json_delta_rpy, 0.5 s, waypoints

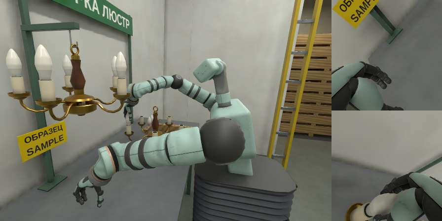R 622 -18 210, 0 0 -100, 72 -69 0, 32, tips 9 18 104, 21 62 105, 6 63 105. L 498 482 86, 0 -1 -100, -100 0 0, 45, tips 12 -10 104, 20 -68 105, 6 -68 105. Base. Camera 162 852 498, 25 -94 -24, -97 -26 2

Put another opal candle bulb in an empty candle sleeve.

{"right": {"position": {"x": -0.3, "y": -0.1, "z": 0.5}, "rotation": {"roll": 0.0, "pitch": 0.0, "yaw": -0.1}, "grip": 0.54, "thumb": {"thumb_x": 3.3, "thumb_y": -6.2, "thumb_z": 0.0}, "index": {"index_x": -0.5, "index_y": 6.9, "index_z": 0.0}, "middle": {"middle_x": 0.0, "middle_y": 5.0, "middle_z": 0.0}}, "left": {"position": {"x": 0.2, "y": 0.0, "z": -0.1}, "thumb": {"thumb_x": 0.1, "thumb_y": -0.6, "thumb_z": -0.1}, "index": {"index_x": 0.0, "index_y": -0.2, "index_z": 0.0}, "middle": {"middle_x": -0.1, "middle_y": 0.4, "middle_z": -0.1}}}
